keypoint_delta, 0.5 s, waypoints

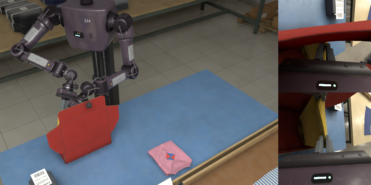R -447 1120 1335, -19 71 -68, -66 -60 -45, 6. L -377 1121 1234, -43 79 -43, -78 -57 -27, 8. Base. Camera 1350, -1 60 80, 100 1 0

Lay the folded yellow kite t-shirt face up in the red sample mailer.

R572624548558525540558545540 L568622546558548540573532548 B500500500
